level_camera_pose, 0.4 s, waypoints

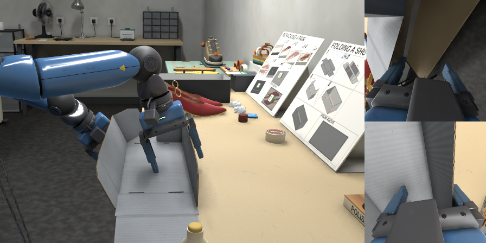R -6 328 857, 32 95 2, 94 -32 8, 93. L -172 410 1125, 67 70 23, -66 71 -23, 94. Camera 1158, 0 27 96, 100 -2 0
R499582464532595502594468508093 L457603531567570523434571477094

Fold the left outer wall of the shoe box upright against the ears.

R499584464534594502594466507094 L457594528568571518432570481094
